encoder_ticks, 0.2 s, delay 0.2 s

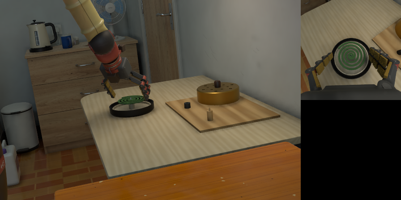R joints -39 28 51 74 114 16 45, 543 502 59, 26 53 -80, 90 -44 0, 123. Torso joints 241. Camera 505 -918 417, 7 96 -26, 99 -11 -11
1607,2362,2631,2886,3344,2231,2554,123,241

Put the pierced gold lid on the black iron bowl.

1629,2392,2413,3020,3160,2213,2751,83,242
